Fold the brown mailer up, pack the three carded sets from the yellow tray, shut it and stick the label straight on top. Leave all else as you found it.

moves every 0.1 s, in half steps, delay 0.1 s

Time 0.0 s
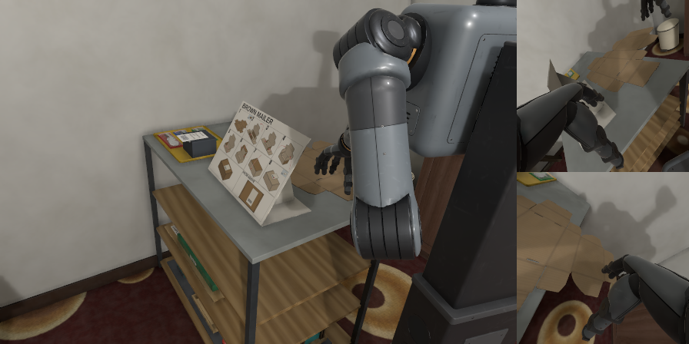C527 R626619557500600499473501596096t517487622i529606624m506607625r482607621e671583454 L557610464500600501527500404096t517513622i529394623m506393625r482393621e547570353

hold
Rm500498500
Rm500481499r501490501
Rm500456486r504458495
Ri500499500m500445464r505437468
Rm500459458r503450449
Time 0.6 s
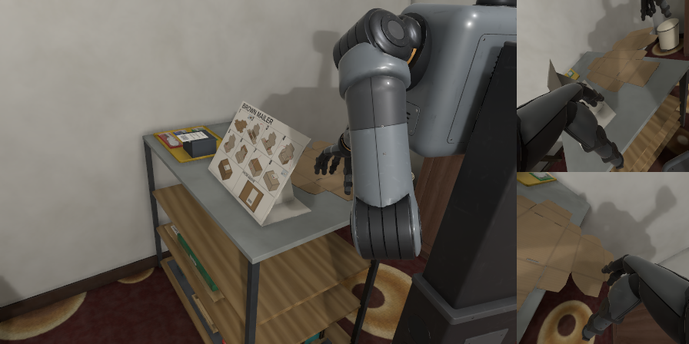C527 R626619557500600499473501596079t517487622i529605624m506561609r486562613e671583454 L557610464500600500527500404096t517513622i529394623m506393625r482393621e547570353

Rm500482470r501478455
hold
Rm500499494r500500492
Rm500500495
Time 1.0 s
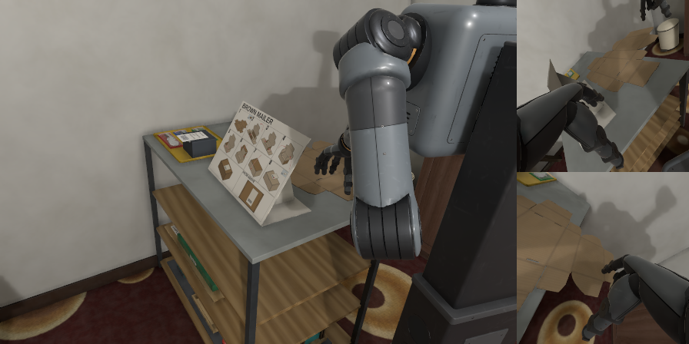C527 R626619557500600499473501596070t517487622i529605624m506543579r487540568e671583454 L557610464500600500527500404096t517513622i529394623m506393625r482393621e547570353

R477504498499496498500
R439510497498488494500
R415514495498484492500
R407514496498482492500
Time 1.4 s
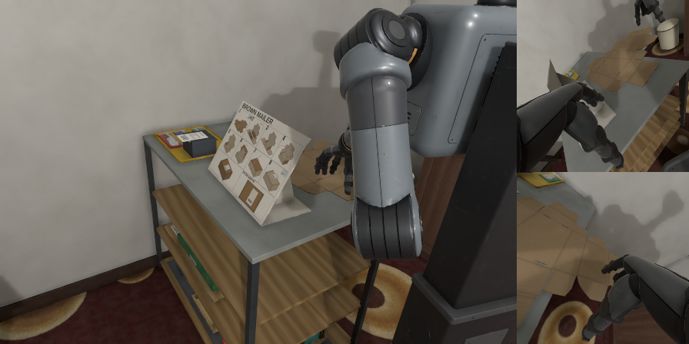C527 R615621556504600498466503594070t517487622i529605624m506544575r487540567e666583458 L557610464500600500527501404096t517513622i529394623m506393625r482393621e547570353

R410514497497482490500
R410514497497482490500
R412518496498482492500
R414522498498480492500
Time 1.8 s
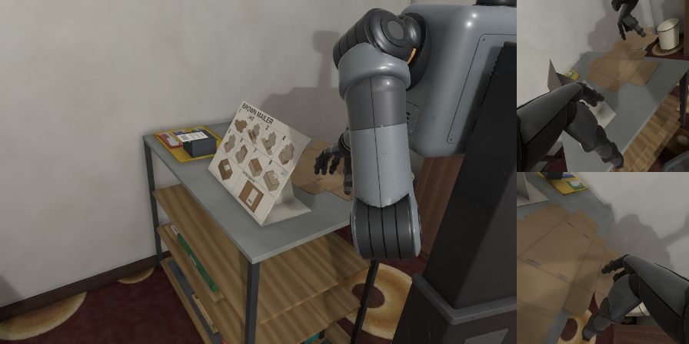C527 R595625556511599497454508588070t517487622i529605624m506544575r487540567e656581465 L557610464500600500527500404096t517513622i529394623m506393625r482393621e547570353

R429530498498484494500
R451542497499492498500e474492518
R476556497e497492518
R493566498500500500500e501494510
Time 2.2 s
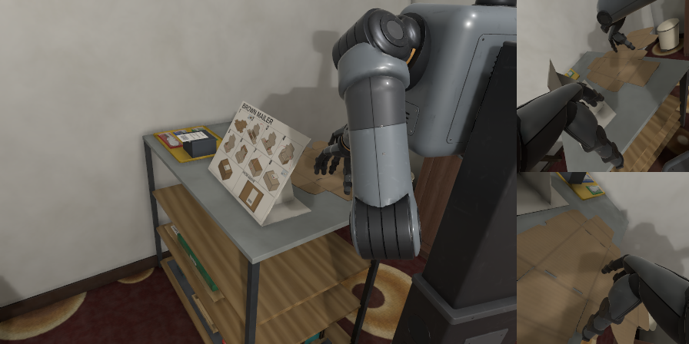C527 R583634555515599497448510585070t517487622i529605624m506544575r487540567e650579470 L557610464500600501527500404096t517513622i529394623m506393625r482393621e547570353

R502552499
R502522499
R500504500
hold
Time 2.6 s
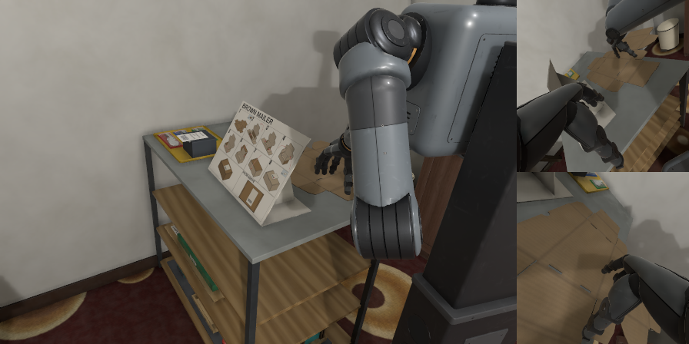C527 R584641555515599497448510585070t517487622i529605624m506544575r487540567e649579471 L557610464500600500527500404096t517513622i529394623m506393625r482393621e547570353

hold
R500510500
R498526501
R496534501
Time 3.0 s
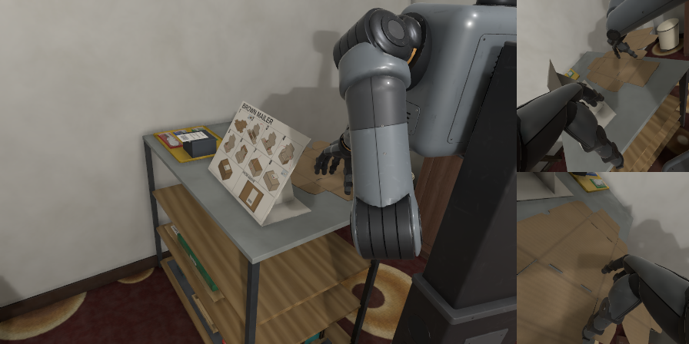C527 R584644555515599497448510585070t517487622i529605624m506544575r487540567e648579471 L557610464500600500527500404096t517513622i529394623m506393625r482393621e547570353

R498534501
R500530500e501494510
R500528500e506492515
R503526497i500501500
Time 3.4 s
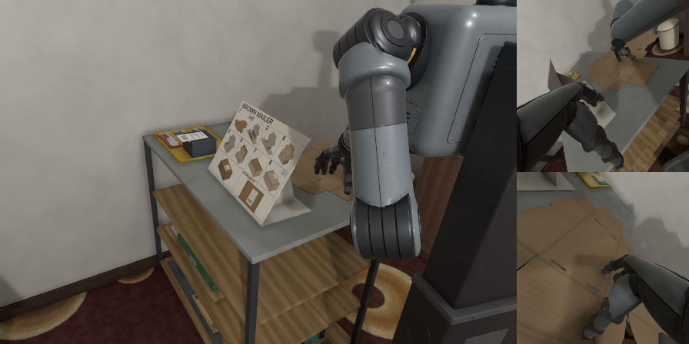C527 R583648556513599499448508585070t517487622i529604624m506544575r487540567e648578472 L557610464500600501527501404096t517513622i529394623m506393625r482393621e547569353

R503526497495500497500
hold
hold
R503522497
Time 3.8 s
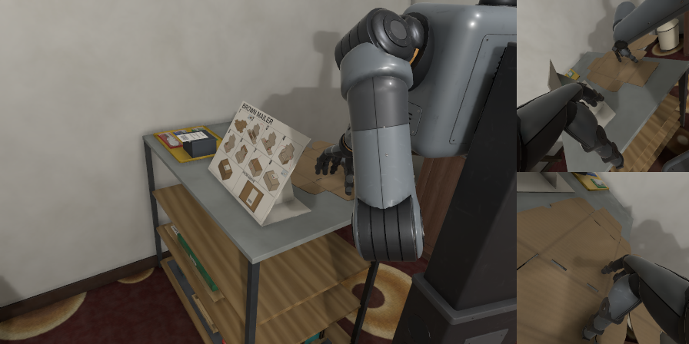C527 R583649555512599500448506585070t517487622i529604624m506544575r487540567e649578472 L558610464500600501527501404096t517513622i529394623m506393625r482393621e547570353

R507518488i500502499
R514514477
R521510465
R528508452i499494502
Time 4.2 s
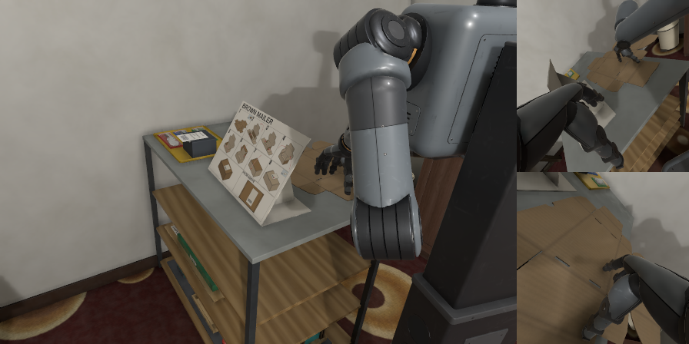C527 R585649552513599499448508585075t517487622i530613620m506544575r487540567e653580469 L557610465500600500528500404096t517513622i529394623m506393625r482393621e547570353

R536508444i499491504
R539508441i499489504
R541508440i499487504
R540510443i499487504
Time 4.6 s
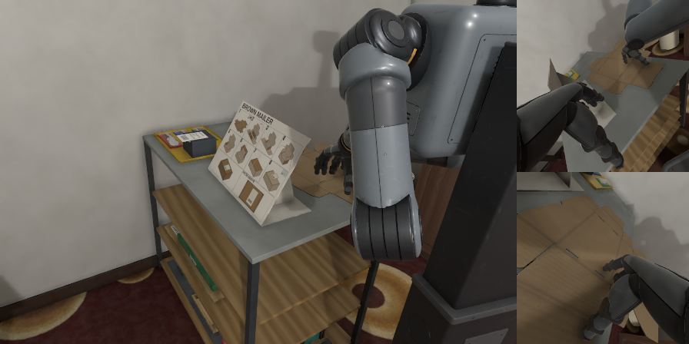C527 R592649540513599499447508585073t517487622i529610622m506544575r487540567e662583459 L557610464500600501528501404096t517513622i529394623m506393625r482393621e547570353

R537512448i499487504
R528510454i498486504
R518498470i498485504
R509488487i498485504
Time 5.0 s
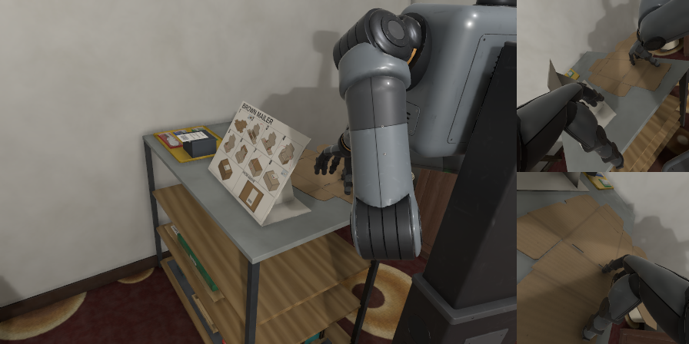C527 R597648531513599499448508585069t517487622i529602624m506544575r487540567e668584451 L557610464500600501527500404096t517513622i529394623m506393625r482393621e547570353

R503478497i499488503
R501466502e512494511
R501436502i501508499
R500406500i501513497
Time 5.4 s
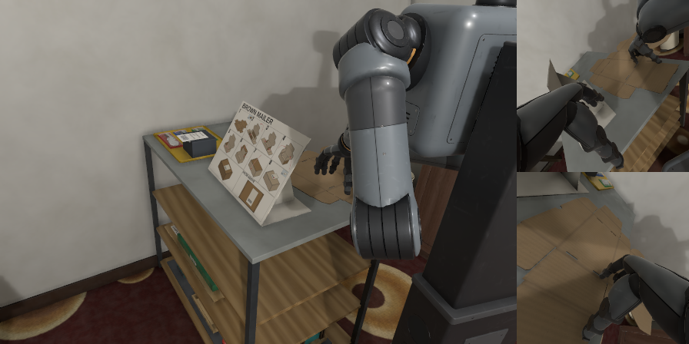C527 R598640531514599497448510585065t517487622i528593627m506544575r487540567e671583453 L557610465500600500527500404096t517513622i529394623m506393625r482393621e547570353

R504392499i501512497
R506392498500500500500
R508392500504498505500
R514390498508496512500
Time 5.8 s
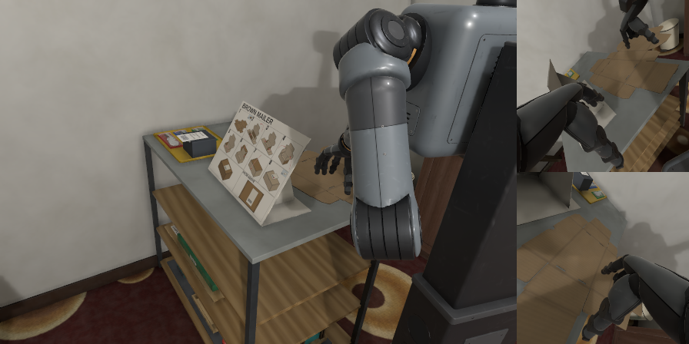C527 R599616531513599499447508584070t517487622i529605624m506544575r487540567e674581455 L557610464500600500527500404096t517513622i529394623m506393625r482393621e547570353

R522392496513496517500
R526392497516496518500
R528392496516494518500
R528392496516494518500
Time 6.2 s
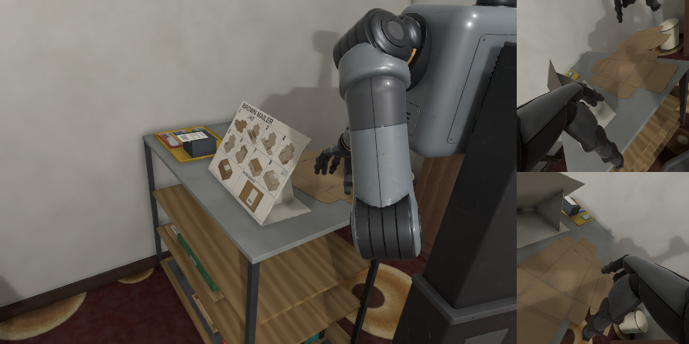C527 R604592530499599510444491582070t517487622i529605624m506544575r487540567e681579452 L557610464500600500527500404096t517513622i529394623m506393625r482393621e547570353

R526394497514494521500
R524402497514496519500
R516440499509498510500
R504480501
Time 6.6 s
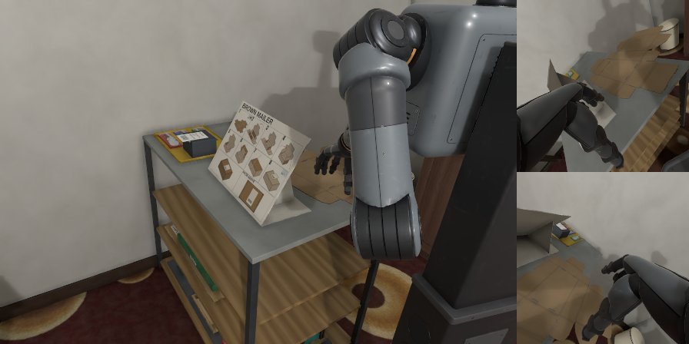C527 R608572530486597520443476579070t517487622i529605624m506544575r487540567e686577450 L557610464500600500527500404096t517513622i529394623m506393625r482393621e547570353

hold
R498502501
hold
hold
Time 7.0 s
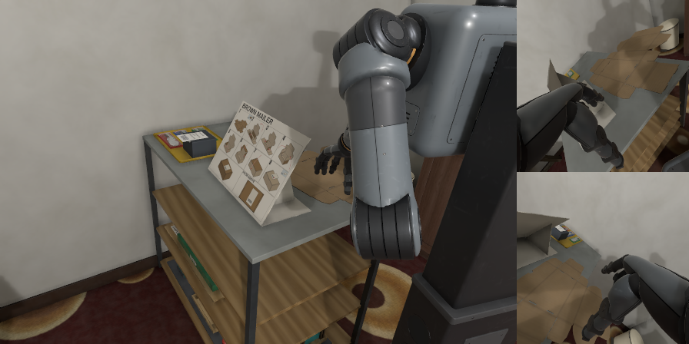C527 R608572530486597520443476579070t517487622i529605624m506544575r487540567e686577450 L557610465500600500527500404096t517513622i529394623m506393625r482393621e547570353

Le480504504
Le443508512
Le419510521
Le414510527
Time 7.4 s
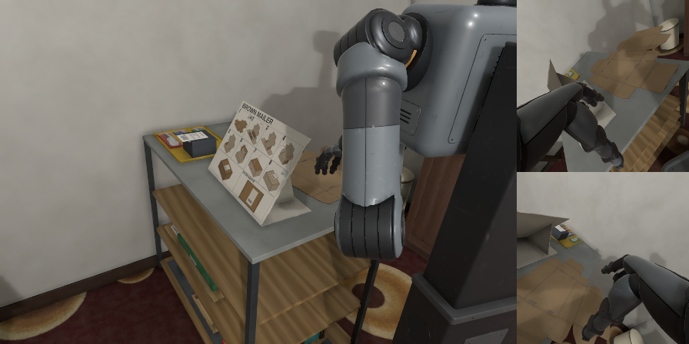C527 R608572530486597520443476579070t517487622i529605624m506544575r487540567e685577450 L557610464500600501527501404096t517513622i529394623m506393625r482393621e536571355

Le415506531
Le420502534
Le448498523
hold
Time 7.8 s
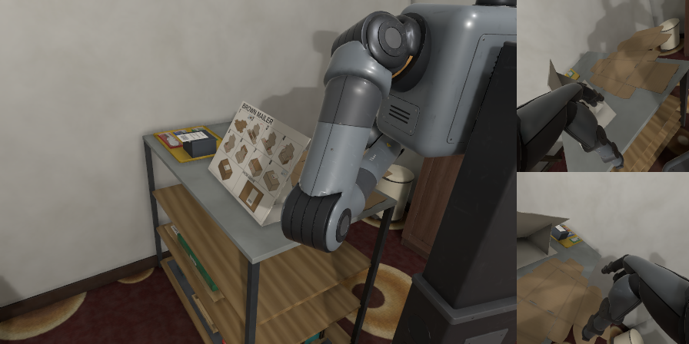C527 R608572530486597520443476579070t517487622i529605624m506544575r487540567e685577450 L557610465500600501527501404096t517513622i529394623m506393625r482393621e521572362

hold
hold
hold
hold
B500500502
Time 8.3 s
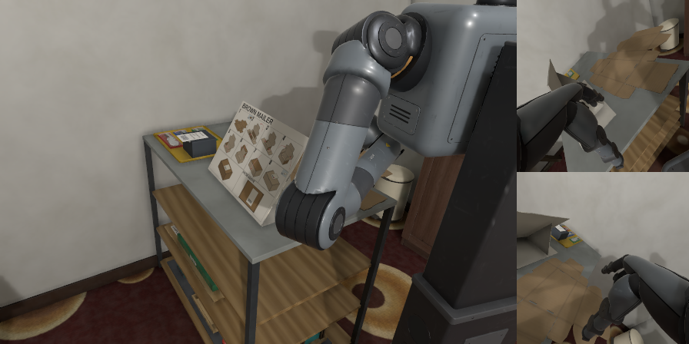C527 R608572530486597520443476579070t517487622i529605624m506544575r487540567e685577450 L557610464500600501527501404096t517513622i529394623m506393625r482393621e520572362

B500500506
B499500512
R500500500 B498500518
B498500523
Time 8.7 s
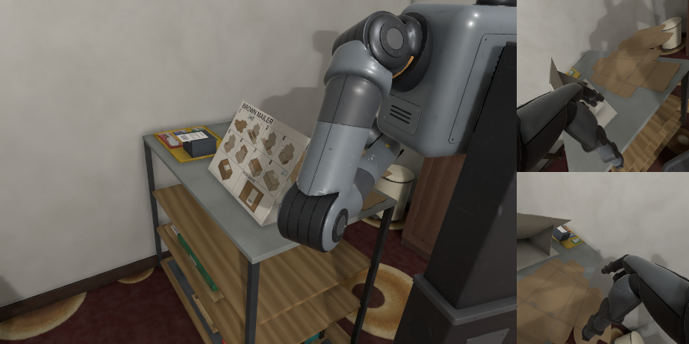C527 R604572530486597519441476577070t517487622i529605624m506544575r487540567e684577452 L556610463500600500530500405096t517513622i529394623m506393625r482393621e522572359

L499500498 B499500527
R498500501 L498500499 B498500532
B497500536
B497500540
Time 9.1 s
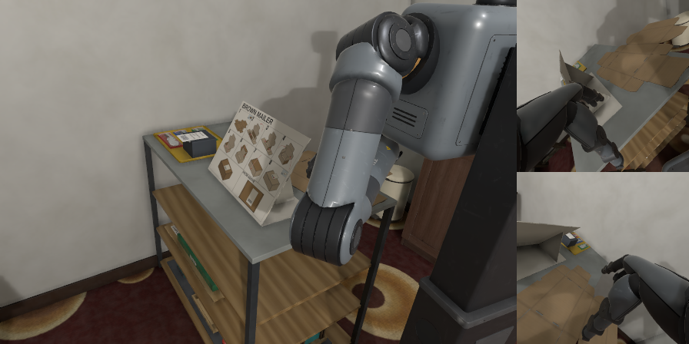C527 R592572529484597518434476571070t517487622i529605624m506544575r487540567e679577459 L550610457500600500539500408096t517513622i529394623m506393625r482393621e526571350

B497500544
B497500549
B497500553
R498500499 B496500557
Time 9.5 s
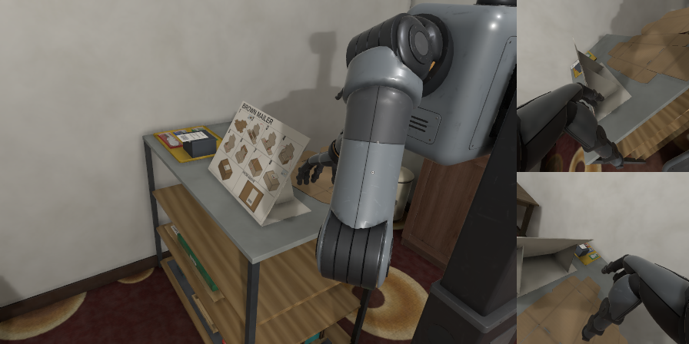C527 R574572525481597515424476561070t517487622i529605624m506544575r487540567e670577469 L543610448500600500552501415096t517513622i529394623m506393625r482393621e535571339

B495500560
B495500564
B496500567
R500500500500498500500 B495500571
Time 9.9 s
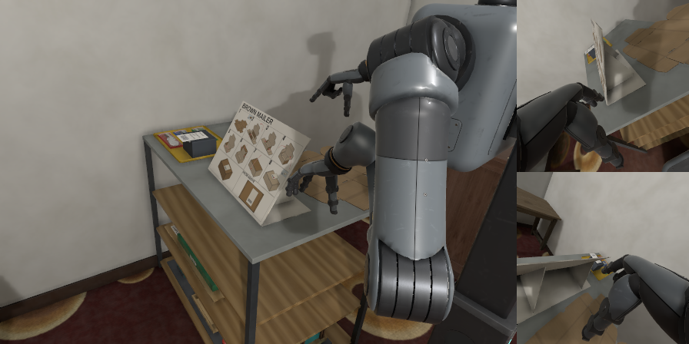C527 R552572515479597511414476545070t517487622i529605624m506544575r487540567e657577479 L536610434500600500568501426096t517513622i529394623m506393625r482393621e549571325

B495500573
B495500576
B495499578
B494499581
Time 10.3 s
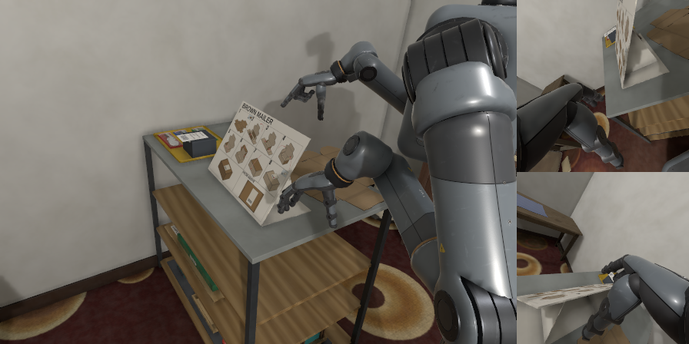C527 R528572499477597506406476523070t517487622i529605624m506544575r487540567e639577488 L531610416500600500583500444096t517513622i529394623m506393625r482393621e569571313

B494499582
B494499583
B494499584
B494499585
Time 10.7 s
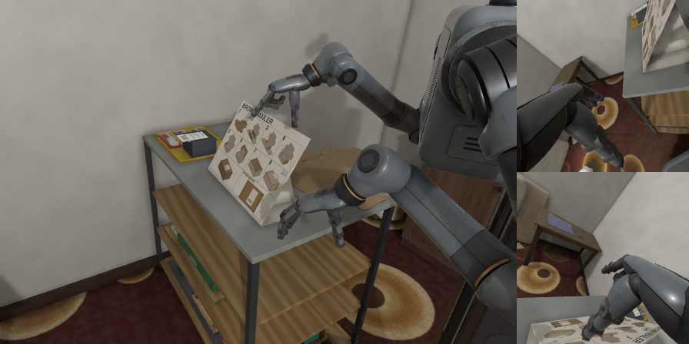C527 R507572475476597500403476499070t517487622i529605624m506544575r487540567e617577492 L531610395500600500594500466096t517513622i529394623m506393625r482393621e593571306

B494499586
B494499586
B494499586
B494499586
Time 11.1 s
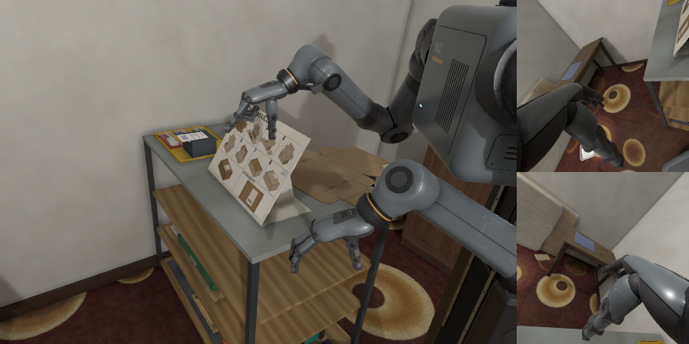C527 R492572445477597494407476473070t517487622i529605624m506544575r487540567e594577490 L536610375500600500600500492096t517513622i529394623m506393625r482393621e620571305

L502500499 B495499585
B495499584
B494499583
B494499581
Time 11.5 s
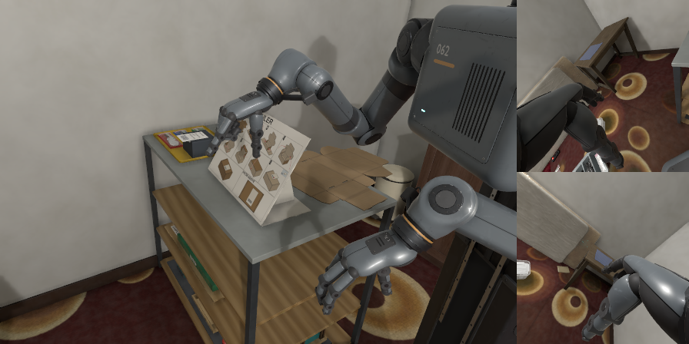C527 R485572413479597488417476450070t517487622i529605624m506544575r487540567e572577483 L546610356500600500598500518096t517513622i529394623m506393625r482393621e645571310

B495499579
B495499577
B495499575
B495499573
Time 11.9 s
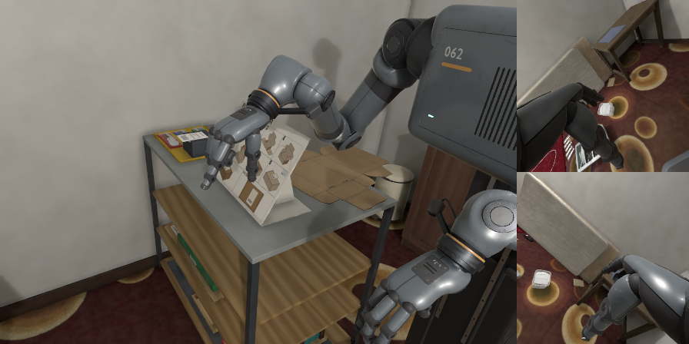C527 R487572383483597483431476432070t517487622i529605624m506544575r487540567e555577472 L560610342499600500591500541096t517513622i529394623m506393625r482393621e667571321

B495499570
L500500500 B496499566
B496499563
B496499560
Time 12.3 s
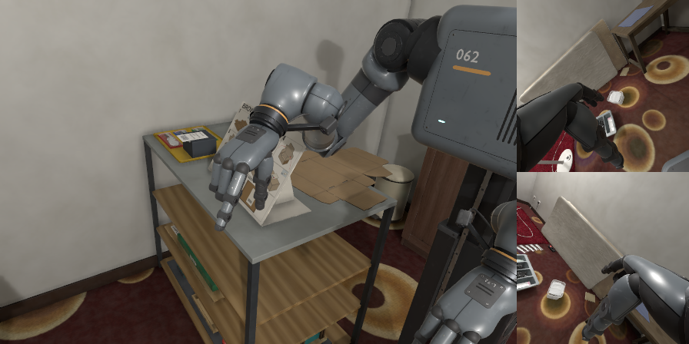C527 R495572358487597480446476419070t517487622i529605624m506544575r487540567e542577458 L574610333499600500581501559096t517513622i529394623m506393625r482393621e683571334

B496499557
B497499552
B497499548
B497499544
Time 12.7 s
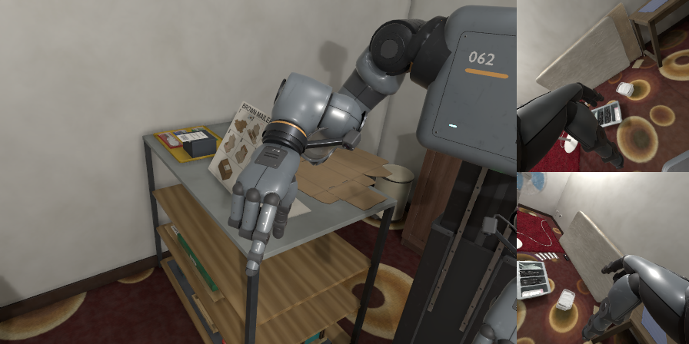C527 R504572339490597478460476411070t517487622i529605624m506544575r487540567e534577446 L586610328500600500570501571096t517513622i529394623m506393625r482393621e694571347

R499500502 L498500501 B498499540
B498499535
B498499532
B499499527
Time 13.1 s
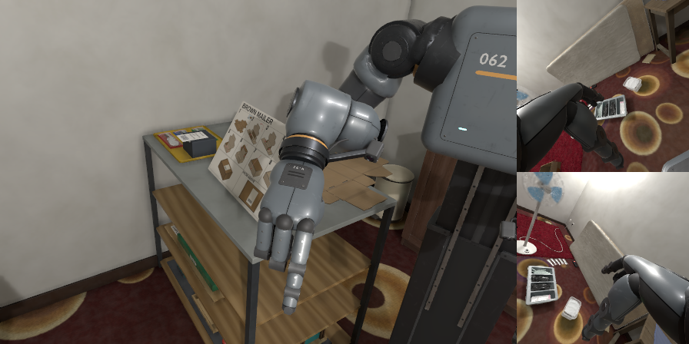C527 R512572328493597477471476407070t517487622i529605624m506544575r487540567e530577438 L595610326500600500561500579096t517513622i529394623m506393625r482393621e699571357

B499499522
B499499517
R498500501500502500500 B499499512
B500499507
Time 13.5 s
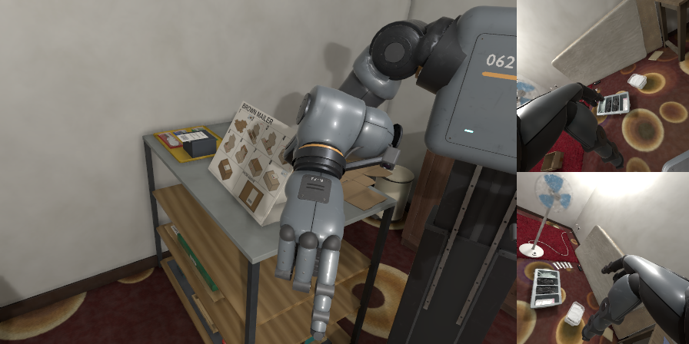C527 R516572323494597477475476406070t517487622i529605624m506544575r487540567e529577433 L599610325500600500557501582096t517513622i529394623m506393625r482393621e702571362

hold
hold
R500500500
hold
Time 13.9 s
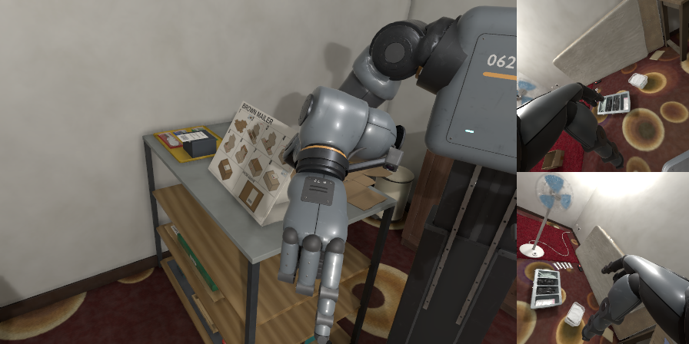C527 R516572322494597477475476406070t517487622i529605624m506544575r487540567e528577433 L599610325500600500557500582096t517513622i529394623m506393625r482393621e702571362

hold
B500500500
B502500497
B506500493
B511500490
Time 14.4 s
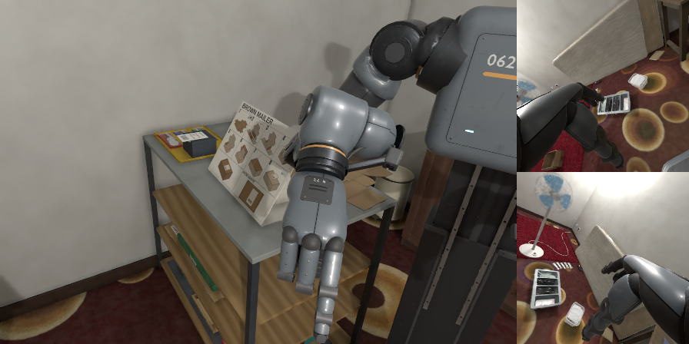C527 R515572323493597477474476406070t517487622i529605624m506544575r487540567e528577433 L598610324499600500558501582096t517513622i529394623m506393625r482393621e701571360

B514500488
B517500486
B521500482
B525500478
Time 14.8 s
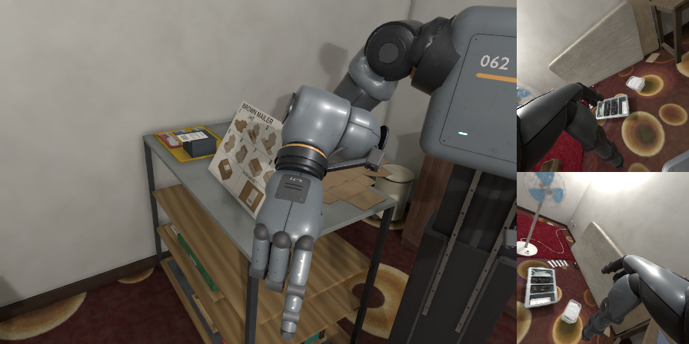C527 R506572323492597477469476408070t517487622i529605624m506544575r487540567e526577432 L589610320500600500562501578096t517513622i529394623m506393625r482393621e694571349

R498500501 B529500475
B532500471
B535499467
B539499462
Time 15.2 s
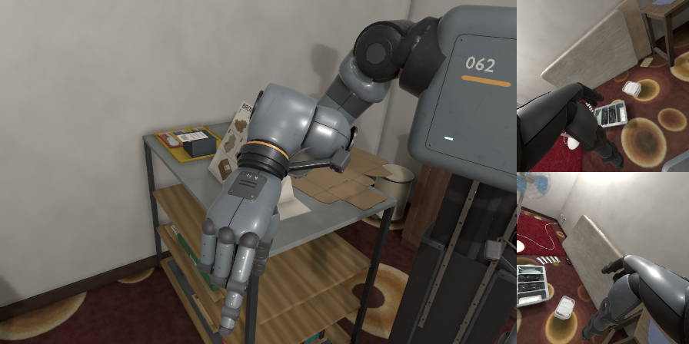C527 R490572323490597478460476412070t517487622i529605624m506544575r487540567e521577430 L573610312499600500570501572096t517513622i529394623m506393625r482393621e680571331

L498500501 B542499460
B545499456
B548499451
B551498447
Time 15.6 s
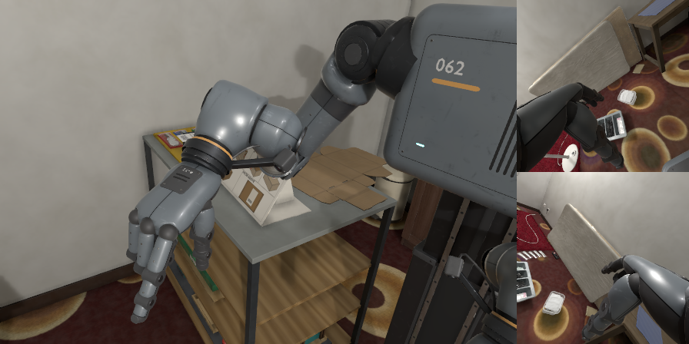C527 R469572326487597480448476418070t517487622i529605624m506544575r487540567e514577428 L549610304499600500579501561096t517513622i529394623m506393625r482393621e657571308

B554498444
B556497441
R499500502 B558497439
B560497437
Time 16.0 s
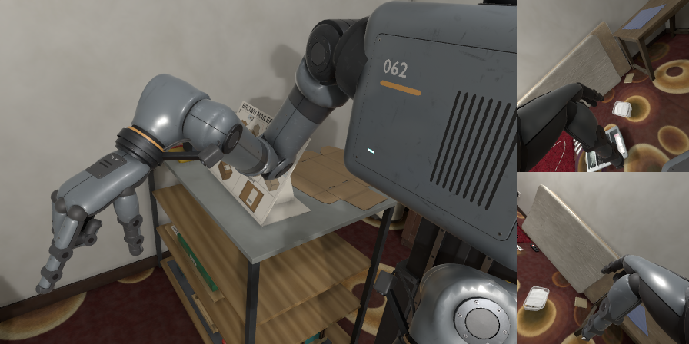C527 R442572336484597483434476429070t517487622i529605624m506544575r487540567e505577428 L517610299499600500589500546096t517513622i529394623m506393625r482393621e625572283

B563496435
B565496431
B567496430
R497502503 B569495430
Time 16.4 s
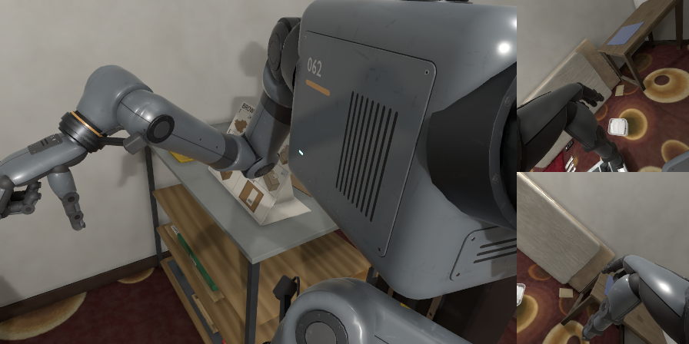C527 R414572352480597487421476444070t517487622i529605624m506544575r487540567e495577429 L479610300499600500596501527096t517513622i529394623m506393625r482393621e582572263

B569495427
B570495427
B572495428
B573495425
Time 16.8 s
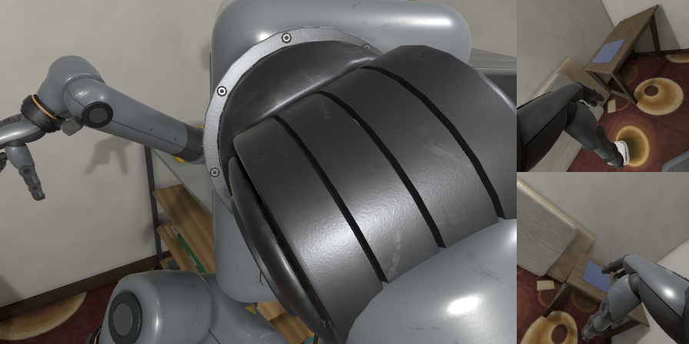C527 R388572376478597491410476463070t517487622i529605624m506544575r487540567e484577432 L440610311499600500600501504096t517513622i529394623m506393625r482393621e531572251

L499500502 B574494424
B574494423
B574494424
R503500503 B574494425
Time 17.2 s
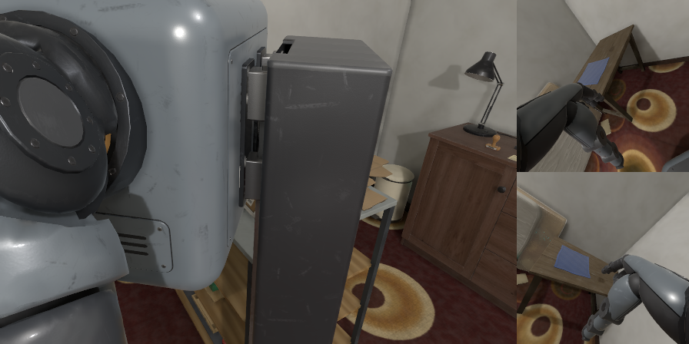C527 R367572407476597497404476486070t517487622i529605624m506544575r487540567e474577439 L402610331500600500598500480096t517513622i529394623m506393625r482393621e476572251

B574494425
B574494426
B573494427
B573494427
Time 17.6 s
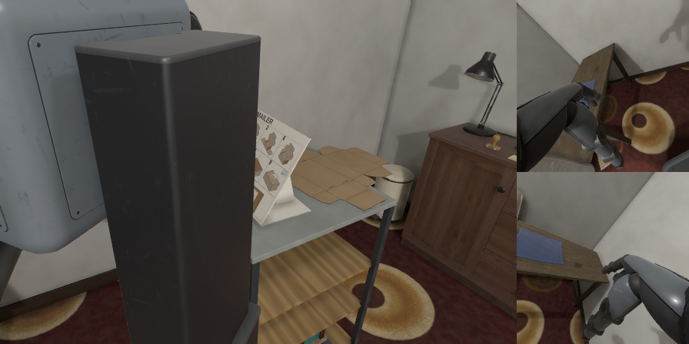C527 R355572442476597503403476509070t517487622i529605624m506544575r487540567e467577447 L370610360500600500590500457096t517513622i529394623m506393625r482393621e423572265

B572494429
B570495431
B569495433
B568495434
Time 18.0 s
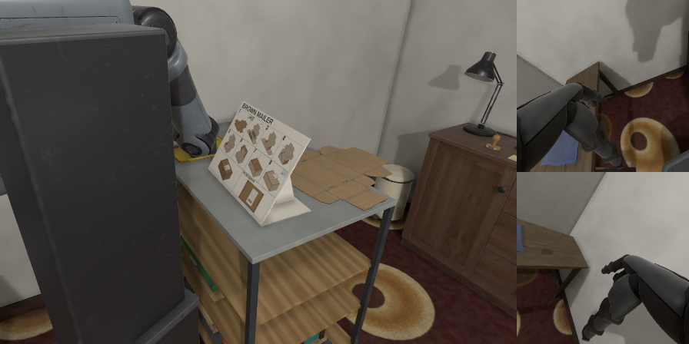C527 R351572477478597508408476531070t517487622i529605624m506544575r487540567e461577457 L347610394500600500578500437096t517513622i529394623m506393625r482393621e377572289

B566496435
B564496439
B562496440
B560497442
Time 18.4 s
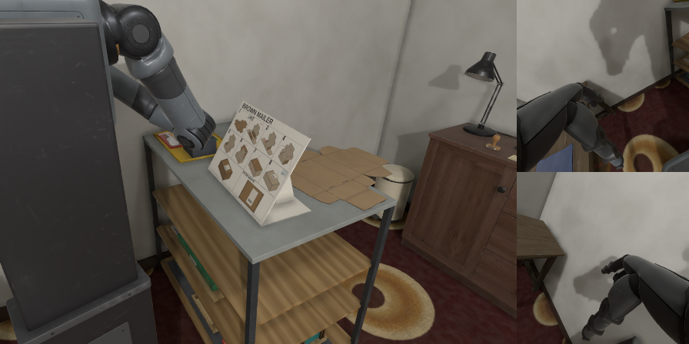C527 R355572510480597512417476550070t517487622i529605624m506544575r487540567e458577467 L334610429500600500563500422096t517513622i529394623m506393625r482393621e341572320

B557497445
B555497447
B553497448
B550498453
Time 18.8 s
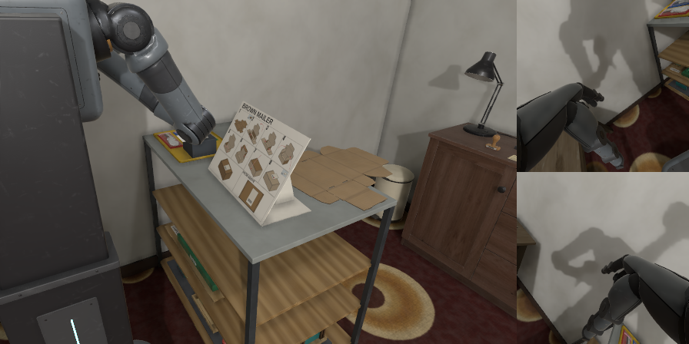C527 R363572536482597516427476564070t517487622i529605624m506544575r487540567e457577475 L328610461500600500548500412096t517513622i529394623m506393625r482393621e315572353

B547498456
B543498458
R501498498 B540499460
B538499465
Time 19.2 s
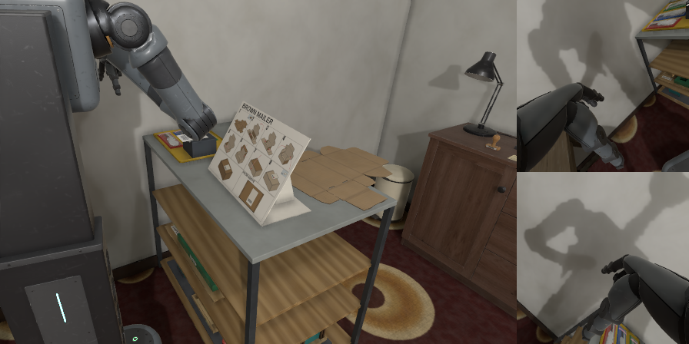C527 R373572556485597518437476574070t517487622i529605624m506544575r487540567e457577483 L328610487500600500535500406096t517513622i529394623m506393625r482393621e300572381

R499498498 B535499468
B531499470
B527499474
B523500479
